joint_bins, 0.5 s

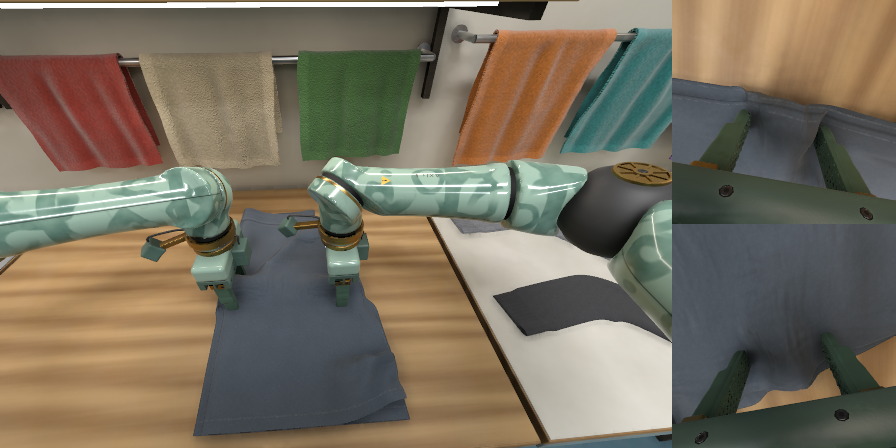R joints 108 12 -98 88 -120 98 -48, 541 -7 17, 0 0 -100, 100 9 0, 69. L joints 106 43 -96 108 117 -100 11, 530 187 16, 0 0 -100, 100 9 0, 62. Torso joints 147. Base. Head 0 42. Camera 243 0 434, 74 0 -67, 0 -100 0

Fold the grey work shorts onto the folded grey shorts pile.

128 128 128 129 128 128 129 98 128 128 128 129 128 128 129 97 128 128 128 128 128 128
